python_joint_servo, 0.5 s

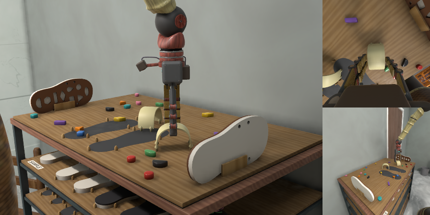R joints 9 34 26 87 0 34 37, 631 -93 81, 0 0 -100, -72 -69 0, 62. Torso joints 349. Base. Camera -96 -752 369, 70 67 -24, 69 -72 -3
arm.servo_j([0.157, 0.593, 0.450, 1.510, 0.007, 0.587, 0.642])
arm.gripper.move(0.062)
torso.move(0.349)
base.move(0.000, 0.000, 0.000)

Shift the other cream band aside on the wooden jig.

arm.servo_j([0.072, 0.581, 0.414, 1.476, 0.004, 0.664, 0.830])
arm.gripper.move(0.102)
